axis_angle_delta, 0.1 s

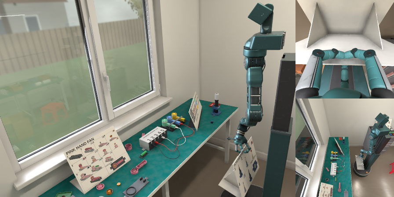R 105 -33 726, -25 3 -97, -58 -81 13, 0, tips 0 -6 136, 5 3 137, -11 6 136. Base. Camera -133 1471 1803, 55 -75 -37, -82 -56 -10

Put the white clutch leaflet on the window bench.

position: 1.2 0.0 0.2; rotation: 0.00 -0.03 -1.00 0.6; gripper: 0.0; thumb: 0.0 1.1 -0.9; index: -1.7 -1.0 -1.6; middle: 1.6 -0.9 -1.4
base: 0.0 0.0 0.0
